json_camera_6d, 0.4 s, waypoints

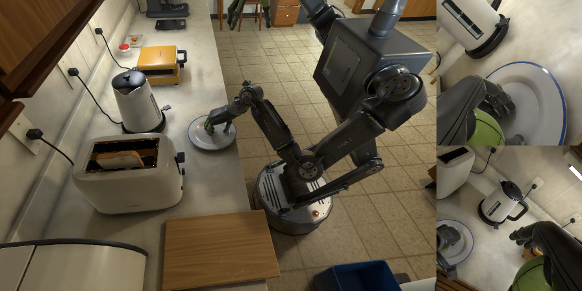R 100 -379 662, 0 64 77, -99 8 -7, 96, tips 15 -12 123, 21 106 124, 4 106 125, -13 107 122, -28 104 102. L 2 -65 858, -3 63 77, 99 13 -7, 35, tips 15 -22 124, 21 -72 125, 4 -72 125, -13 -73 122, -28 -74 109. Camera 636, 1 -64 -77
{"right": {"position": [0.100, -0.379, 0.662], "rotation": [0.102, 0.763, -0.639, -0.995, 0.076, -0.068], "gripper": 0.096, "thumb": [0.015, -0.012, 0.123], "index": [0.021, 0.106, 0.124], "middle": [0.004, 0.106, 0.125], "ring": [-0.013, 0.107, 0.122], "little": [-0.028, 0.104, 0.102]}, "left": {"position": [0.002, -0.065, 0.858], "rotation": [0.144, -0.762, 0.631, 0.989, 0.128, -0.071], "gripper": 0.035, "thumb": [0.015, -0.022, 0.124], "index": [0.021, -0.072, 0.125], "middle": [0.004, -0.072, 0.125], "ring": [-0.013, -0.073, 0.122], "little": [-0.028, -0.074, 0.109]}}

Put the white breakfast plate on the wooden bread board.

{"right": {"position": [0.100, -0.379, 0.662], "rotation": [0.102, 0.763, -0.639, -0.995, 0.075, -0.069], "gripper": 0.096, "thumb": [0.015, -0.012, 0.123], "index": [0.021, 0.106, 0.124], "middle": [0.004, 0.106, 0.125], "ring": [-0.013, 0.107, 0.122], "little": [-0.028, 0.104, 0.102]}, "left": {"position": [0.034, -0.066, 0.860], "rotation": [0.144, -0.762, 0.631, 0.989, 0.129, -0.070], "gripper": 0.036, "thumb": [0.015, -0.022, 0.125], "index": [0.021, -0.072, 0.125], "middle": [0.004, -0.072, 0.125], "ring": [-0.013, -0.072, 0.122], "little": [-0.028, -0.074, 0.109]}}
